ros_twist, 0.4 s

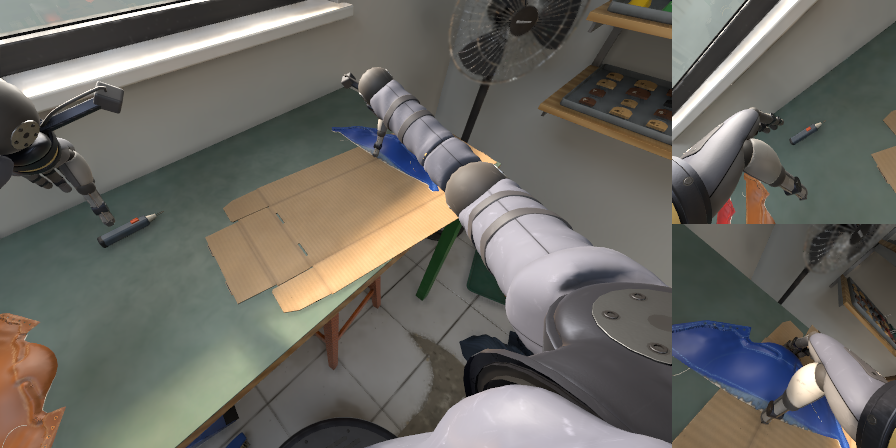R 678 -489 803, 0 0 -100, 27 -96 0, 96, tips 15 -12 123, 21 106 124, 4 106 125, -13 107 122, -28 104 102. L 600 150 951, 0 0 -100, -96 -27 0, 96, tips 15 12 123, 21 -106 124, 4 -106 125, -13 -107 122, -28 -104 102. Base. Head -27 50. Camera 119 -35 1294, 58 -29 -76, -46 -89 0

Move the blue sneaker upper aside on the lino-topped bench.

right_twist: {linear: {x: 0.002, y: 0.001, z: -0.012}, angular: {x: 0.00, y: 0.00, z: 0.00}}
right_gripper: {position: 0.096}
right_thumb: {thumb_x: 0.002, thumb_y: 0.014, thumb_z: 0.002}
right_index: {index_x: 0.000, index_y: 0.000, index_z: 0.000}
right_middle: {middle_x: 0.000, middle_y: -0.016, middle_z: -0.001}
right_ring: {ring_x: 0.000, ring_y: -0.015, ring_z: 0.000}
right_little: {little_x: 0.000, little_y: -0.012, little_z: 0.007}
left_twist: {linear: {x: 0.000, y: 0.000, z: 0.000}, angular: {x: 0.00, y: 0.00, z: 0.00}}
left_gripper: {position: 0.096}
left_thumb: {thumb_x: 0.000, thumb_y: 0.000, thumb_z: 0.000}
left_index: {index_x: 0.000, index_y: 0.000, index_z: 0.000}
left_middle: {middle_x: 0.000, middle_y: 0.000, middle_z: 0.000}
left_ring: {ring_x: 0.000, ring_y: 0.000, ring_z: 0.000}
left_little: {little_x: 0.000, little_y: 0.000, little_z: 0.000}
cmd_vel: {linear: {x: 0.000, y: 0.000}, angular: {z: 0.000}}
head: {pan: 0.00, tilt: 0.00}
